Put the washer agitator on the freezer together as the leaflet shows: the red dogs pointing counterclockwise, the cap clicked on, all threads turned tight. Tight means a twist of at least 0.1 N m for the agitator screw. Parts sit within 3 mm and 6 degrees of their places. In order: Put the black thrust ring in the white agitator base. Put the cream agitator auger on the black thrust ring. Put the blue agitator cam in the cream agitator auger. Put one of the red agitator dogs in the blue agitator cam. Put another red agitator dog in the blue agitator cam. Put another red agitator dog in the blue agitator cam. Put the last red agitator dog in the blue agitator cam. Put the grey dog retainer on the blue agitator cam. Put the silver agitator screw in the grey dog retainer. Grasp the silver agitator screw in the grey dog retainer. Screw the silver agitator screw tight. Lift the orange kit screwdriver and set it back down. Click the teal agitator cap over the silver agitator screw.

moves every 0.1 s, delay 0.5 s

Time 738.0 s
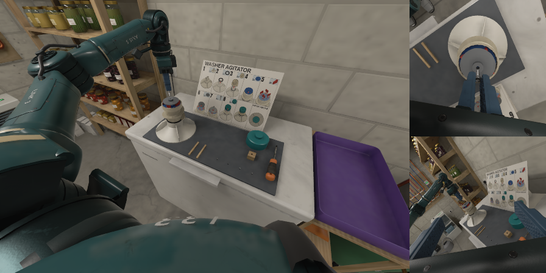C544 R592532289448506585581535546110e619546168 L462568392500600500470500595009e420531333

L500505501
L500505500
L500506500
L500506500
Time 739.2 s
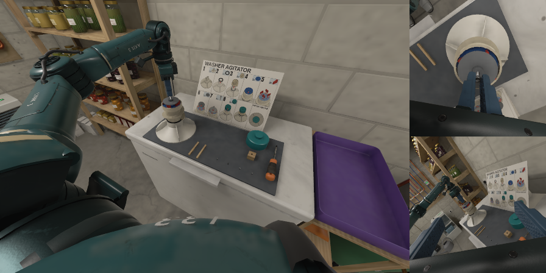C544 R592532289448506585581535546110e619546168 L462576392500600500470500595009e419534332

L500500500
hold
hold
hold
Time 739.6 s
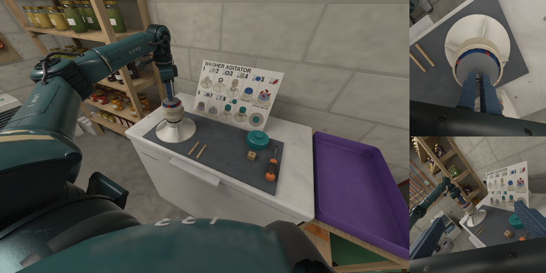C544 R592532289448506585581535546110e619546168 L462578392500600500470500595009e418535332

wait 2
L500500501500521501500
L500500501500543501500
L500500501500553500500
L500500500500554500500
L500500500500554500500
L500500500500554500500
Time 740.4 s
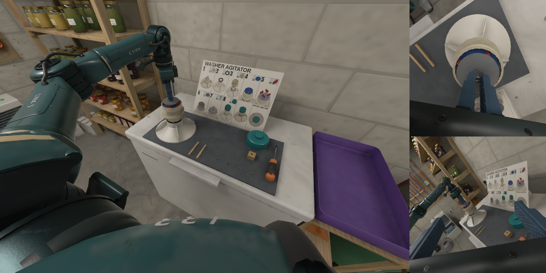C544 R592532289448506585581535546110e619546168 L462578392500600500480500598009e418535332

L500500500500554500500
L500500500500554500500
L500500500500555500500
L500500500499555500500
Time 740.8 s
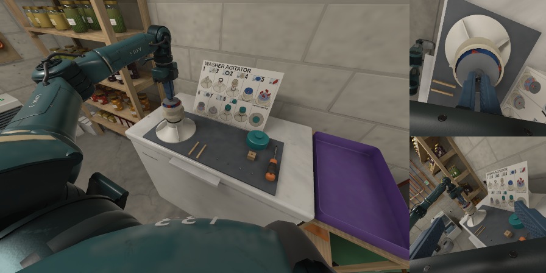C544 R592532289448506585581535546110e619546168 L462578392499600500555501584009e418535332

L499500500499554500500e501497501
L499500500500554500500
L499500500500554500500
L499500500500554500500
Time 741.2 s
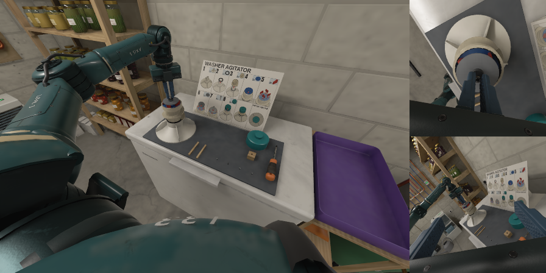C544 R592532289448506585581535546110e619546168 L463578392500600500598500520009e418535332

L499500500500554500500
L499500500500554500500
L499500500500554501500
L499500500500554501500
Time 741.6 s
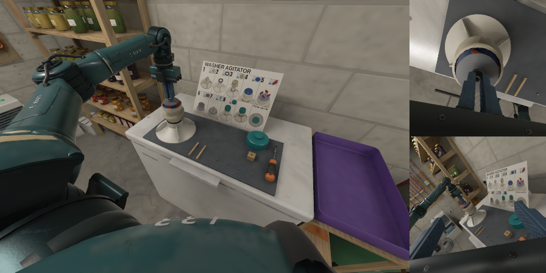C544 R592533289448506585581535546110e619546168 L463579392500600500588500453009e418536332

L499500500500555500500
L499500500500555500500
L499500501500554500500
L499500501500554501500e501496500
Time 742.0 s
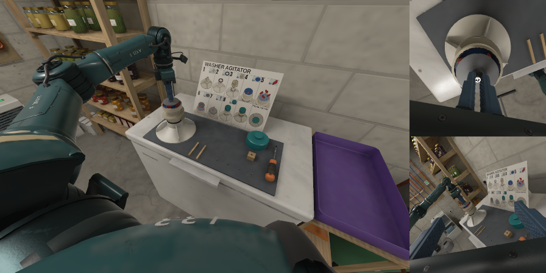C544 R592533289448506585581535546110e619546168 L463579392500600500520500402009e418536332

L499500501500554501500
L499500501500554501500
L499500501500554500500
L499500501500554500500
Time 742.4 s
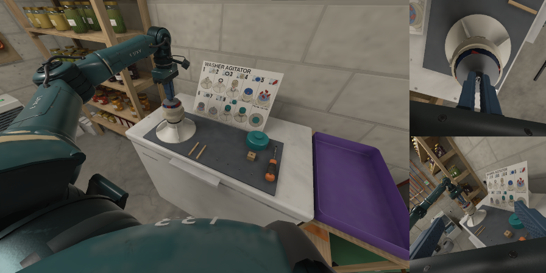C544 R592533289448506585581535546110e619546168 L463579392500600500453500412009e418536332

L499500501500554500500
L499500501500551501500
L499500501500533501500
hold
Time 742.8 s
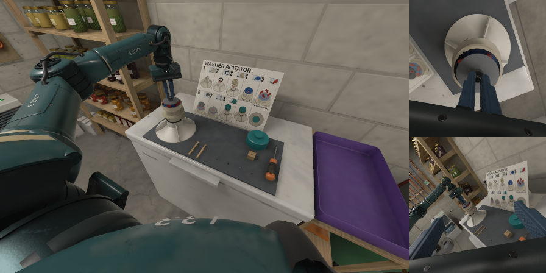C544 R592532289448506585581535546110e619546169 L463578392500600500404500471009e418535332

hold
hold
L500500501501477500510
L500500501501454500509
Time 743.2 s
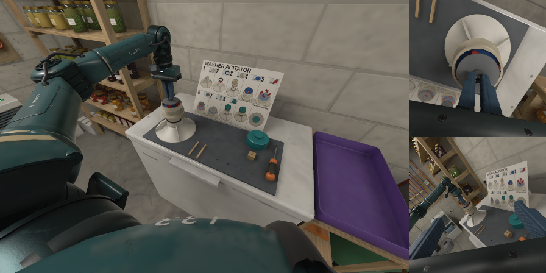C544 R592532289448506585581535546110e619546168 L462578392500600500411500545009e418535332

L500500500500443500500
L500500500500442500500e501497501
L500500500500442500500
L500500500501442500500
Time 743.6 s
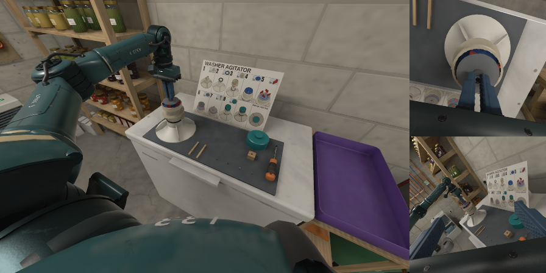C544 R592532289448506585581535546110e619546169 L462578392500600500411500545009e418535332

L500501500500442500500
L500500500500443500500
L501500500500443500500
L500500500501442500500
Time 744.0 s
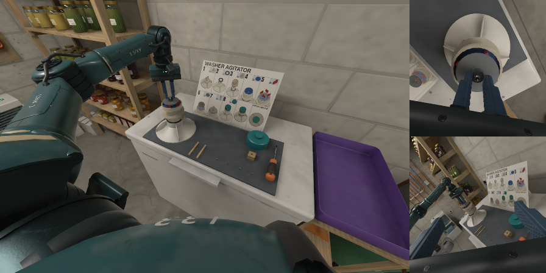C544 R592533289448506585581535546110e619546168 L462578392499600500410499456018e418535332

L500500500501442500500
L500500500500443500500e499497498
L500500500500443500500
L500499500501442500500
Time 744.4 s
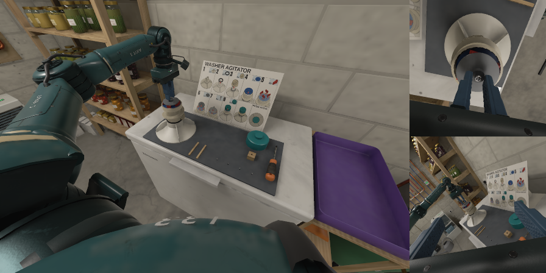C544 R592533289448506585581535546110e619546168 L462578392499600500472499404018e419536332

L500499500501442500500
L500500500500442500500
L500500500500443500500
L500500500500443500500
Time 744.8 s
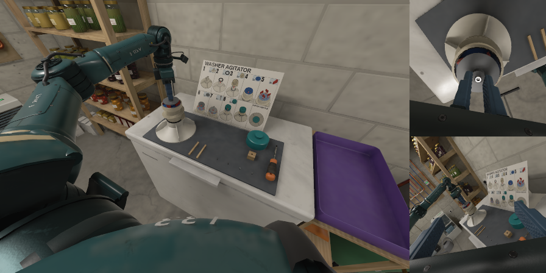C544 R592532289448506585581535546110e619545168 L462577392499600500543500410018e419534332

L499500500501442500500
L500500500501442500500
L500501500500443500500e499498499
L500501500500443500500
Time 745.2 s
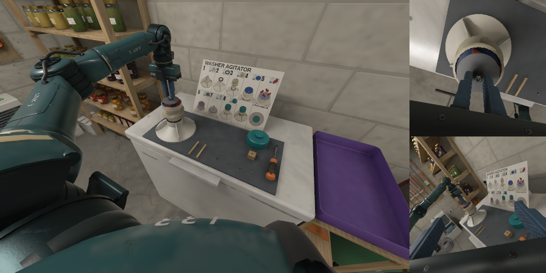C544 R592531289448506585581535546110e619546169 L463577392499600500596500472018e419534332

L500500500500442500500
L500500500500442500500
L500500500500443500500
L500500500500443500500
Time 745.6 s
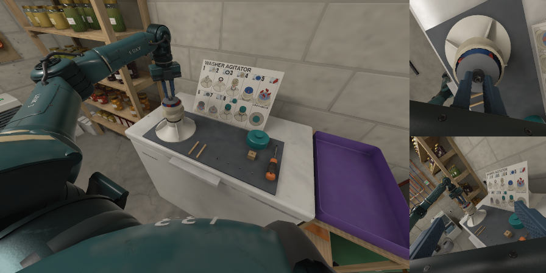C544 R592532289448506585581535546110e619546168 L462577392499600500580500561018e418535332

L500500500501442500500
L500500500501446500500
L500500500500466500500
L500500500500487500500
